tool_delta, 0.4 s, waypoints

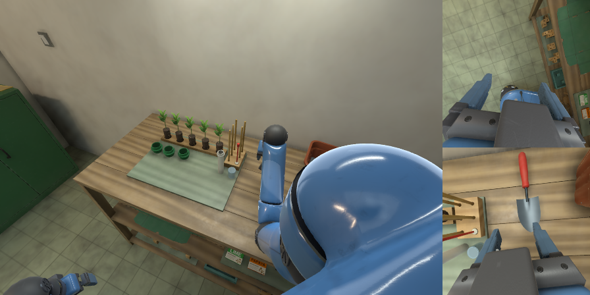R 202 607 577, 11 91 40, 96 2 -29, 64. L -443 715 121, -16 97 20, 78 0 62, 94. Base. Camera 737, 0 68 73, 100 0 0

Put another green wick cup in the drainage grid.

R486362455518510468500 L500500500 B500500500
